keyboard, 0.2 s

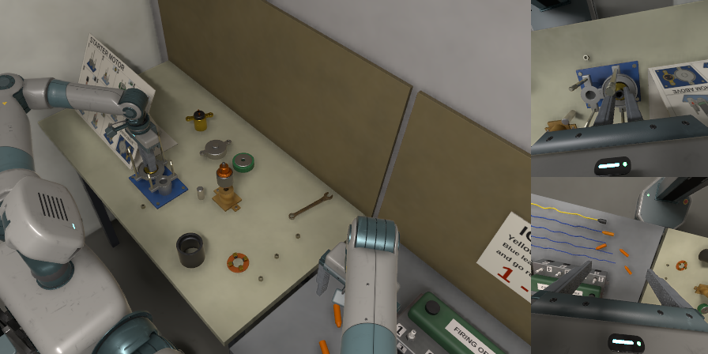R 173 885 406, 0 100 0, -72 0 69, 128. L -367 1130 1016, 0 100 0, -67 0 75, 21. Base. Camera 1202, 0 76 65, 100 -1 0

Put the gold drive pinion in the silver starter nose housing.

L> f3 w1 x20
